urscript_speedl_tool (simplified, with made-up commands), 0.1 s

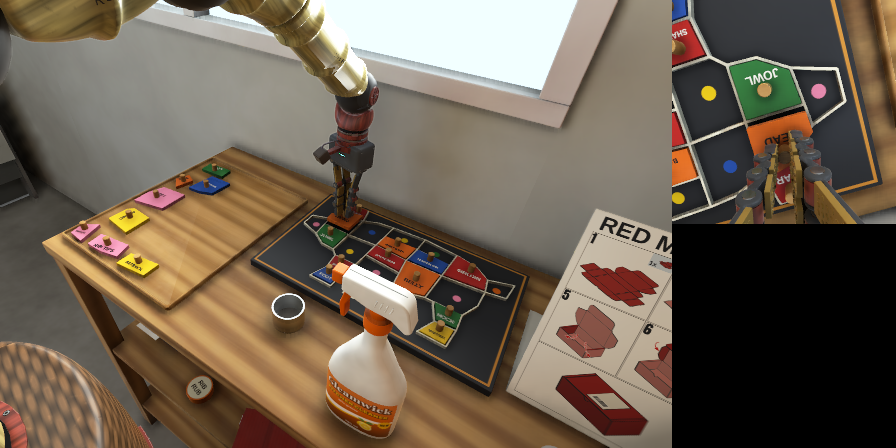R 53 531 721, 1 100 0, -67 0 74, 10. Base. Camera 1450, 4 63 78, 100 -6 0

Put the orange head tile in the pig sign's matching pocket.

speedl(in_tool([0.007, 0.002, 0.011, 0.01, 0.00, -0.09]), a=5)
rq_move(254)
set_base([0.000, 0.000, 0.00])
